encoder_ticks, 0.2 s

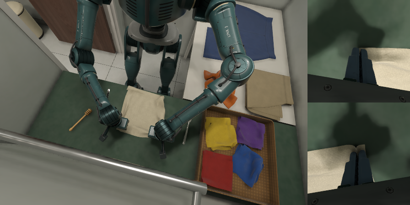R joints 48 11 -54 68 42 -94 46, 518 -79 794, 0 0 -100, -6 -100 0, 2. L joints 85 20 -116 68 96 -63 44, 540 135 818, 0 1 -100, -6 -100 -1, 2. Torso joints 420. Base. Camera 638 88 1530, -36 -2 -93, -17 99 5
2593,2169,1431,2824,2528,982,2567,2,3019,2276,726,2824,3145,1332,2550,2,420,0,0,2048

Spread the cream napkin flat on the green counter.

2600,2178,1443,2855,2538,956,2574,5,3024,2278,729,2827,3146,1326,2538,0,420,0,0,2048
